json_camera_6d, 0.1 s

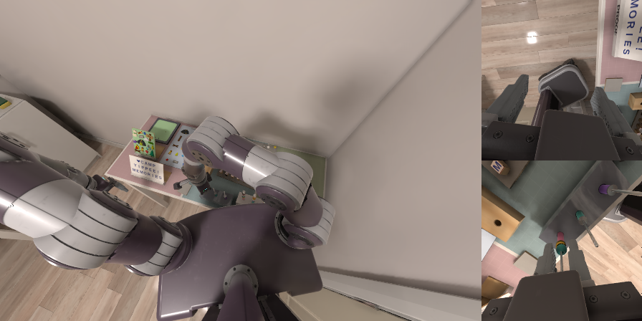R -170 135 790, 0 49 87, 55 73 -40, 22. L -487 148 634, -1 49 87, 56 -72 41, 94. Base. Camera 860, 0 -49 -87
{"right": {"position": [-0.170, 0.135, 0.790], "rotation": [0.833, -0.482, 0.272, 0.554, 0.728, -0.404], "gripper": 0.022}, "left": {"position": [-0.487, 0.148, 0.634], "rotation": [-0.831, -0.488, 0.267, 0.556, -0.722, 0.412], "gripper": 0.094}, "base": [0.000, 0.000, 0.000]}

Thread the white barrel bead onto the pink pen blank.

{"right": {"position": [-0.169, 0.127, 0.778], "rotation": [0.833, -0.482, 0.273, 0.554, 0.728, -0.404], "gripper": 0.022}, "left": {"position": [-0.488, 0.148, 0.635], "rotation": [-0.831, -0.488, 0.267, 0.556, -0.722, 0.412], "gripper": 0.094}, "base": [0.000, 0.000, 0.000]}
